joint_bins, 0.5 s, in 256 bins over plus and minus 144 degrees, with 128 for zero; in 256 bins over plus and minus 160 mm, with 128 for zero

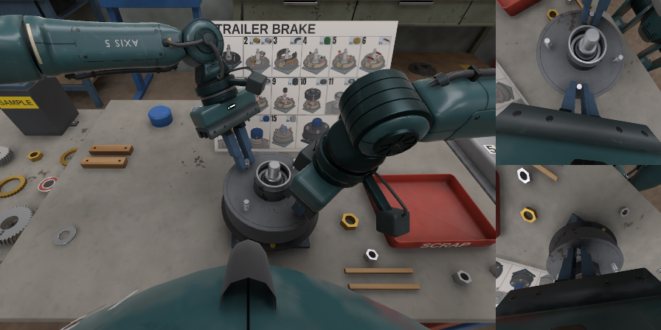R joints 96 42 -92 137 84 -81 -127, 323 -91 115, 16 15 -98, -68 73 0, 11. L joints 99 22 -103 87 -52 74 -81, 422 6 115, -35 -33 -88, -68 73 0, 11. Torso joints 367. Base. Camera 109 0 452, 66 0 -75, 0 -100 0

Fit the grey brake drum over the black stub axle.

128 128 128 128 129 128 128 1 128 128 128 128 128 128 128 1 127 128 128 128
